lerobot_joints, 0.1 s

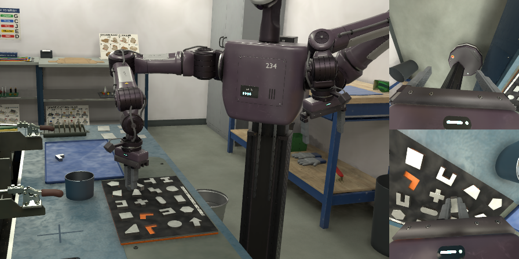R joints 86 69 -101 107 -76 -6 -36, 419 -333 64, 0 0 -100, -28 -96 0, 15. L joints 164 47 -141 141 -73 49 -154, 267 235 281, -25 8 -96, 64 -73 -23, 110. Torso joints 686. Base. Camera 1620 348 621, -90 -35 -26, -37 93 4
{"right_j1.pos": 85.5, "right_j2.pos": 68.9, "right_j3.pos": -101.4, "right_j4.pos": 107.4, "right_j5.pos": -75.6, "right_j6.pos": -6.2, "right_j7.pos": -36.1, "right_grip.pos": 14, "left_j1.pos": 163.9, "left_j2.pos": 46.5, "left_j3.pos": -141.3, "left_j4.pos": 141.0, "left_j5.pos": -72.7, "left_j6.pos": 49.1, "left_j7.pos": -153.5, "left_grip.pos": 100, "t1.pos": 686.1, "forward.pos": 0.0, "left.pos": 0.0, "turn_left.pos": 0.0}

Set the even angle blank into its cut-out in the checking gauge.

{"right_j1.pos": 85.8, "right_j2.pos": 63.7, "right_j3.pos": -101.2, "right_j4.pos": 104.1, "right_j5.pos": -75.9, "right_j6.pos": -5.7, "right_j7.pos": -42.9, "right_grip.pos": 0, "left_j1.pos": 163.9, "left_j2.pos": 46.6, "left_j3.pos": -141.3, "left_j4.pos": 141.1, "left_j5.pos": -72.8, "left_j6.pos": 49.1, "left_j7.pos": -153.5, "left_grip.pos": 100, "t1.pos": 686.1, "forward.pos": -0.1, "left.pos": -0.1, "turn_left.pos": 0.0}
